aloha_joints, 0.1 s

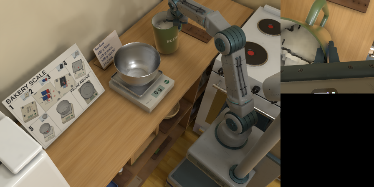R joints 12 25 -4 78 -16 67 51, 611 -211 179, 11 -32 -94, -89 -46 5, 7. Torso joints 410. Camera -38 769 1182, 40 -42 -82, -73 -69 0
[0.215, 0.434, -0.067, 1.357, -0.273, 1.166, 0.897, 0.06, 0.410]

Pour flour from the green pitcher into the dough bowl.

[0.205, 0.392, -0.057, 1.298, -0.297, 1.217, 0.815, 0.00, 0.411]
